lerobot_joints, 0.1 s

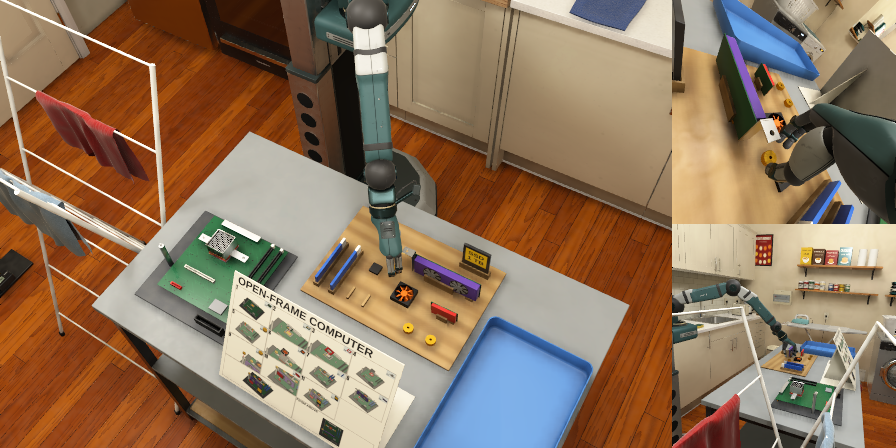R joints 54 63 72 7 0, 487 -565 56, 0 0 -100, 59 -81 0, 34, tips 15 23 124, 24 71 125, 7 72 125. Torso joints 750. Base. Camera 986 -1328 1547, -38 43 -82, 83 55 -9
{"j1.pos": 54.1, "j2.pos": 63.4, "j3.pos": 72.4, "j4.pos": 7.3, "j5.pos": -0.3, "grip.pos": 35, "thumb_x.pos": 15.3, "thumb_y.pos": 22.6, "thumb_z.pos": 124.0, "index_x.pos": 23.7, "index_y.pos": 70.9, "index_z.pos": 125.4, "middle_x.pos": 6.5, "middle_y.pos": 71.7, "middle_z.pos": 125.3, "t1.pos": 749.8, "forward.pos": 0.0, "left.pos": 0.0, "turn_left.pos": 0.0}

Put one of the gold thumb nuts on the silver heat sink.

{"j1.pos": 54.2, "j2.pos": 65.2, "j3.pos": 71.6, "j4.pos": 6.3, "j5.pos": -0.3, "grip.pos": 35, "thumb_x.pos": 15.2, "thumb_y.pos": 22.8, "thumb_z.pos": 124.7, "index_x.pos": 23.7, "index_y.pos": 70.9, "index_z.pos": 125.1, "middle_x.pos": 6.6, "middle_y.pos": 71.6, "middle_z.pos": 125.3, "t1.pos": 749.8, "forward.pos": 0.0, "left.pos": 0.0, "turn_left.pos": 0.0}
